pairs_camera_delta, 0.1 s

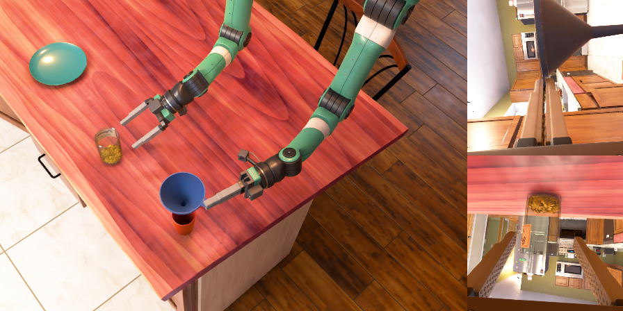R -304 -65 1494, -80 58 16, 48 77 -42, 80. L -61 119 1246, -85 42 -31, -6 51 86, 2. Base. Camera 1355, 6 -51 -86

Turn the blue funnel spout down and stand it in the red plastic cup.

R: position x=-4 y=+1 z=+1 rotation rx=-0.2 ry=+0.1 rz=+0.1 | L: position x=+0 y=+2 z=+3 grip=+2 | base forward=+0 left=+0 turn_left=+0.0
